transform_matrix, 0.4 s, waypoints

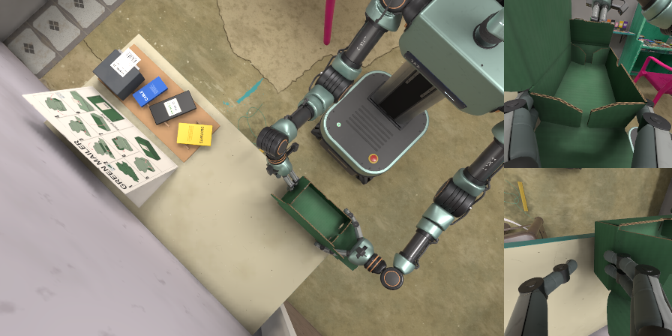R 616 -104 921, 11 40 -91, -8 92 39, 40, tips 0 -25 146, 12 31 149, -12 33 148. L 610 129 893, 5 -96 -28, -100 -7 4, 126, tips 0 72 146, 12 -74 146, -12 -73 146. Base. Camera 793 -78 2337, -9 -9 -99, -72 70 0
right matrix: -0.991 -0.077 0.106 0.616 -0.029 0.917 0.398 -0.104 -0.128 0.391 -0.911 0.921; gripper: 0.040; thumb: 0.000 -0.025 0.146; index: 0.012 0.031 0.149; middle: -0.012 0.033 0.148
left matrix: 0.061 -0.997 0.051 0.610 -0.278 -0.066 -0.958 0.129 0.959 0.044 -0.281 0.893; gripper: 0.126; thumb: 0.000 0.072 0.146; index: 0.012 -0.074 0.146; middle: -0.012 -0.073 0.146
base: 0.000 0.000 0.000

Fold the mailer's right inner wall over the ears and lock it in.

right matrix: -0.992 -0.077 0.104 0.615 -0.029 0.915 0.403 -0.096 -0.126 0.396 -0.909 0.919; gripper: 0.049; index: 0.012 0.046 0.149; middle: -0.012 0.037 0.149
left matrix: 0.060 -0.997 0.042 0.610 -0.278 -0.057 -0.959 0.119 0.959 0.046 -0.281 0.893; gripper: 0.113; thumb: 0.000 0.058 0.151; index: 0.012 -0.061 0.151; middle: -0.012 -0.060 0.150
base: 0.000 0.000 0.001
